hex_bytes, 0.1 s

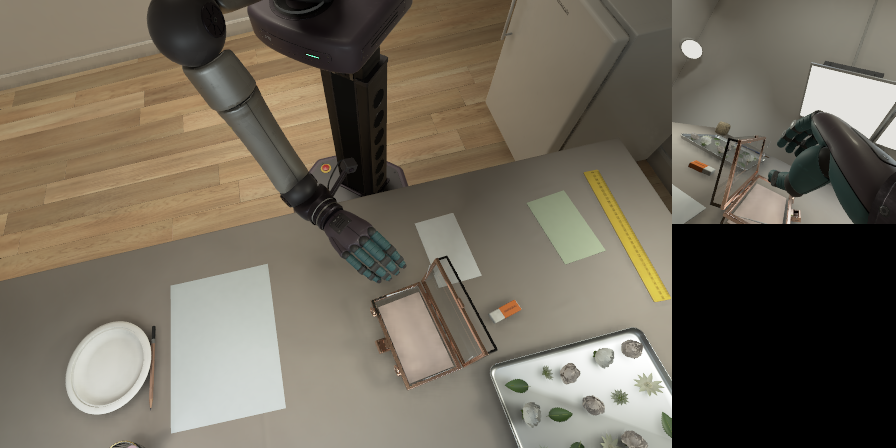R 28 688 260, 66 55 -51, 27 -81 -53, 33, tips 15 23 125, 21 71 126, 4 71 125, -12 71 122, -28 73 110. Camera 829, -10 89 44, 99 11 0

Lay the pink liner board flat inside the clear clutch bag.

84785076F80080080055F80080080080B8168027FF84180280080080080D7FF7FD
